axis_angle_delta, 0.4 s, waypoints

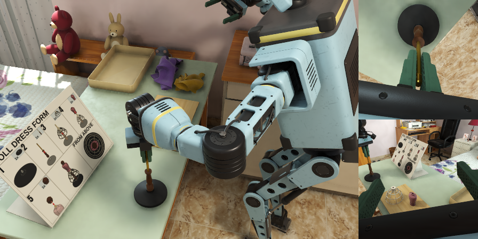R 440 -181 398, 43 90 -7, 88 -40 27, 110. L 372 496 192, 0 0 -100, -80 -60 0, 7. Base. Camera -107 1126 1040, 37 -66 -66, -88 -48 -2

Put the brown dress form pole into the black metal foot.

right position: 0.0 0.0 0.0
left position: 0.0 0.0 -0.3; rotation: 0.00 0.00 -1.00 32.7; gripper: 0.0
base: 0.0 0.0 0.0
